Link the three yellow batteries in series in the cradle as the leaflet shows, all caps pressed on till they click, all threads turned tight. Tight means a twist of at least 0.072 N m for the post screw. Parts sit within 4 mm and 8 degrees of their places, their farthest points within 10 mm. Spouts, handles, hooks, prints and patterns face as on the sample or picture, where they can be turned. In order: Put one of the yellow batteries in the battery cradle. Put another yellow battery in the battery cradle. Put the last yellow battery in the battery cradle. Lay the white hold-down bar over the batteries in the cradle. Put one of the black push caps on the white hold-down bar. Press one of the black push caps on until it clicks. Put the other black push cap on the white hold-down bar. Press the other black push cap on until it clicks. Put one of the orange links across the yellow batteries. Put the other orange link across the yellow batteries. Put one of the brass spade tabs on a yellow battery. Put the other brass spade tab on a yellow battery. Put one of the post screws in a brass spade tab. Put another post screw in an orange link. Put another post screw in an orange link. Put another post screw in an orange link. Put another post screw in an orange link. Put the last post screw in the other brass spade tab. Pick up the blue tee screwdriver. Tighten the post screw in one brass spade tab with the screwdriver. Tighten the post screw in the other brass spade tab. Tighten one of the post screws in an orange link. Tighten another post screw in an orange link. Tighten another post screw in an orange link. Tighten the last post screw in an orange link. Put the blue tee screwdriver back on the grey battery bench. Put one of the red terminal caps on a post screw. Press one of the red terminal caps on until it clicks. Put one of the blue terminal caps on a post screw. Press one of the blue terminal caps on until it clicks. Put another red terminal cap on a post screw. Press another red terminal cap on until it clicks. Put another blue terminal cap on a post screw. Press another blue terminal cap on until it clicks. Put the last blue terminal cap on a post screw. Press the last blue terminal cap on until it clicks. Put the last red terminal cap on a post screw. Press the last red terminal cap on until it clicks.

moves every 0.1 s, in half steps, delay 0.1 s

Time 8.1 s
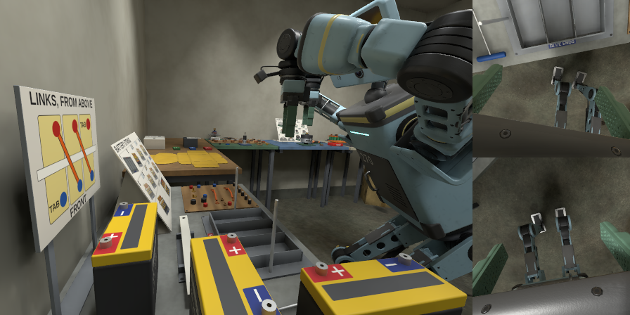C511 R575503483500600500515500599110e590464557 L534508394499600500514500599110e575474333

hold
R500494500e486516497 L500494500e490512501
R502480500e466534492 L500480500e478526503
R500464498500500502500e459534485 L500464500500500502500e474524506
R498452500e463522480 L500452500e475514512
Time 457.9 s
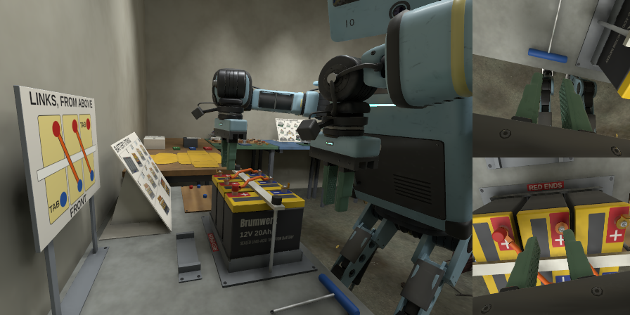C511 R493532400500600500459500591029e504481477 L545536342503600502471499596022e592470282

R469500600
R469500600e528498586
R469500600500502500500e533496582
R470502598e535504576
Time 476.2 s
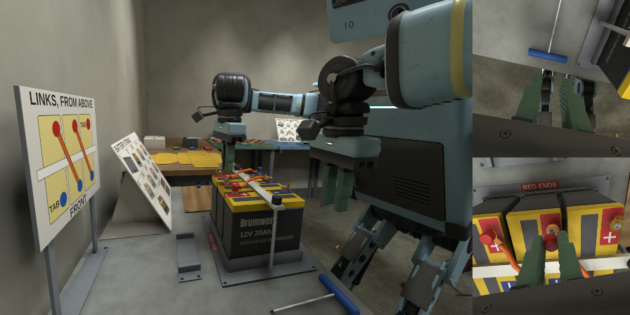C511 R495534398500600500459500591016e503482474 L545536342503600502471499596022e592471282

R500510502
R500516502
R500520502
R500518502
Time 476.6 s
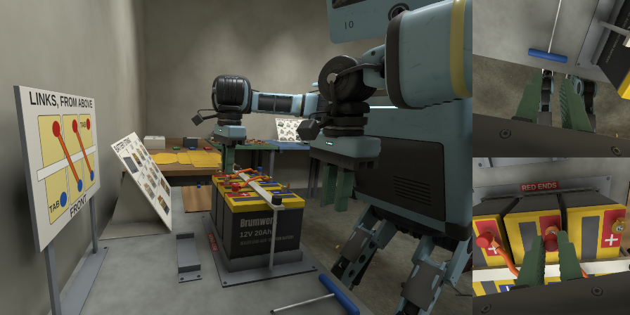C511 R495537398500600500459500591016e503484475 L545536342503600502471499596022e592471282

R500514502
hold
hold
hold
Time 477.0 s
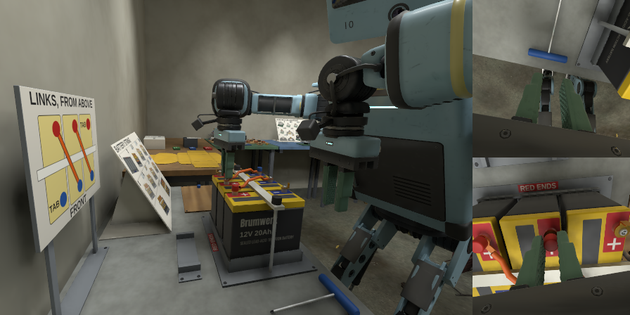C511 R495539398500600500459500591016e503485475 L545536342503600502471499596022e592471282

R500500500
R500504500
R500508500
R500510500
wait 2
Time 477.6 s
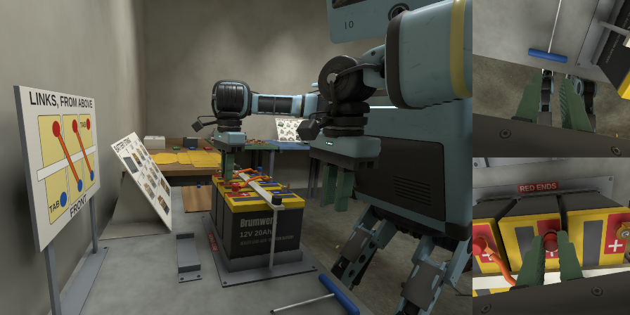C511 R495540398500600500459500591016e503486475 L545536342503600502471499596022e592471282

R500502500500500500510
R500502500500500500505
hold
hold
